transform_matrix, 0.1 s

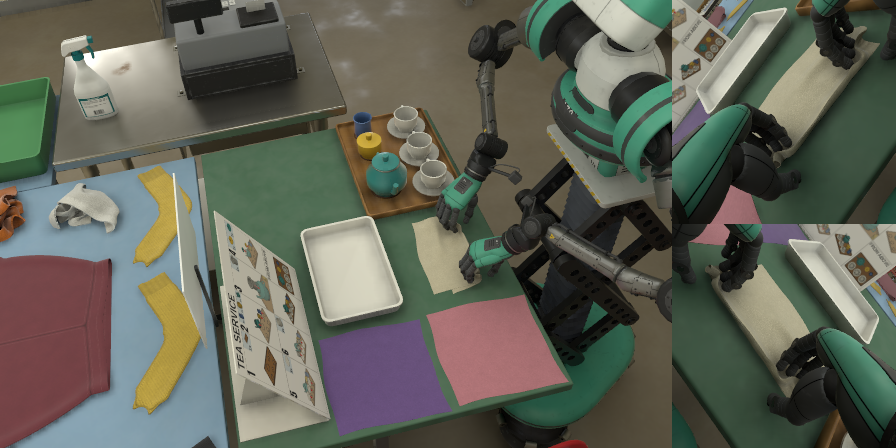R 297 -79 15, 0 1 -100, 91 41 1, 29, tips 15 25 124, 21 69 125, 4 69 125, -13 70 122, -28 72 109. L 303 85 15, 2 0 -100, -91 41 -2, 29, tips 15 -24 125, 21 -69 125, 4 -69 125, -13 -69 121, -27 -72 110. Base. Camera 778 996 1282, -10 -67 -73, -97 22 -7
right matrix: -0.409 0.912 0.002 0.297 0.912 0.409 0.015 -0.079 0.013 0.008 -1.000 0.015; gripper: 0.029; thumb: 0.015 0.025 0.124; index: 0.021 0.069 0.125; middle: 0.004 0.069 0.125; ring: -0.013 0.070 0.122; little: -0.028 0.072 0.109
left matrix: -0.407 -0.913 0.017 0.303 -0.914 0.407 -0.002 0.085 -0.006 -0.016 -1.000 0.015; gripper: 0.029; thumb: 0.015 -0.024 0.125; index: 0.021 -0.069 0.125; middle: 0.004 -0.069 0.125; ring: -0.013 -0.069 0.121; little: -0.027 -0.072 0.110
base: 0.000 0.000 0.000

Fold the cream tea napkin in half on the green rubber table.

right matrix: -0.409 0.912 -0.007 0.300 0.912 0.409 0.015 -0.078 0.016 0.000 -1.000 0.014; gripper: 0.022; thumb: 0.015 0.029 0.124; index: 0.021 0.065 0.125; middle: 0.004 0.065 0.125; ring: -0.013 0.065 0.122; little: -0.028 0.067 0.109
left matrix: -0.406 -0.914 0.009 0.306 -0.914 0.406 -0.001 0.084 -0.002 -0.009 -1.000 0.014; gripper: 0.020; thumb: 0.015 -0.029 0.124; index: 0.021 -0.065 0.125; middle: 0.004 -0.065 0.126; ring: -0.013 -0.065 0.121; little: -0.027 -0.067 0.110
